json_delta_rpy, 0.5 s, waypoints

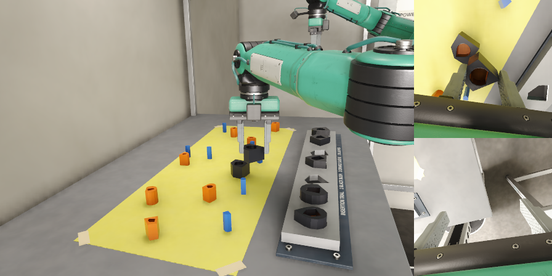R 480 -345 267, 0 0 -100, 0 -100 0, 110. L 525 328 78, 1 1 -100, -96 -29 -1, 47. Base. Camera 309 1012 326, 43 -86 -29, -90 -43 -5

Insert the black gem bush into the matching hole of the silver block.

{"right": {"position": {"x": -0.1, "y": 0.1, "z": -0.2}, "rotation": {"roll": -0.1, "pitch": 0.0, "yaw": 0.0}}, "left": {"position": {"x": -132.3, "y": 14.2, "z": -9.6}, "rotation": {"roll": -0.3, "pitch": 0.5, "yaw": -28.3}, "grip": 0.34}, "base": {"forward": -0.1, "left": -0.2, "turn_left": 0.0}}
